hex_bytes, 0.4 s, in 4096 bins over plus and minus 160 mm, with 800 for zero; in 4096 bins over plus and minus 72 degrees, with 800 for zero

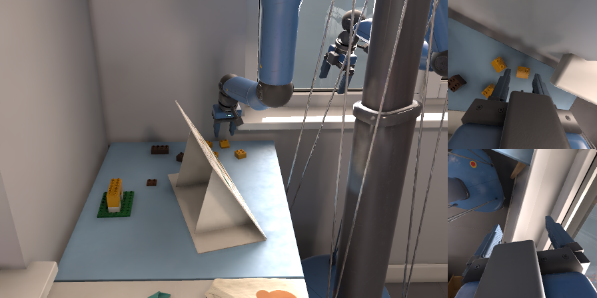R 370 577 1580, -17 97 17, -45 -23 86, 94. L -7 765 1585, -11 93 34, 96 2 26, 48. Base. Camera 1570, 0 47 88, 100 1 0

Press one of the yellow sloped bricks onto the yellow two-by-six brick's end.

8008008008008008000007F68278287F780D7EC7D8800800800
